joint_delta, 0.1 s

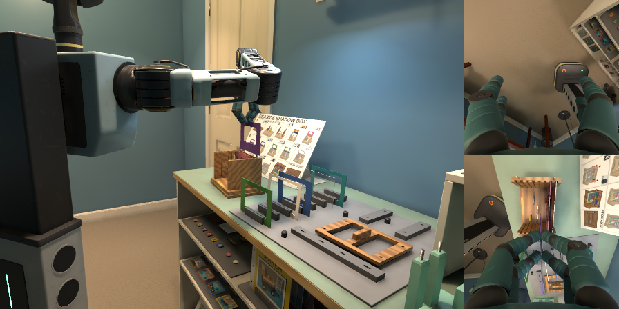R joints 92 53 -73 85 89 -109 78, 516 -313 1093, -1 -1 -100, 69 -73 0, 0, tips 19 -8 130, 19 5 131, -19 6 130, -19 -7 130. L joints -2 103 21 106 108 -104 111, 385 421 1132, 0 0 -100, 0 -100 0, 112, tips 19 66 131, 19 -66 131, -19 -66 131, -19 66 131. Torso joints 714. Base. Camera -534 -638 1203, 92 33 -21, 34 -94 2

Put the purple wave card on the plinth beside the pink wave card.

R507395491385470514500501t500507497i500488494m500489495r500511495 L501499500500500499500500 B500500500
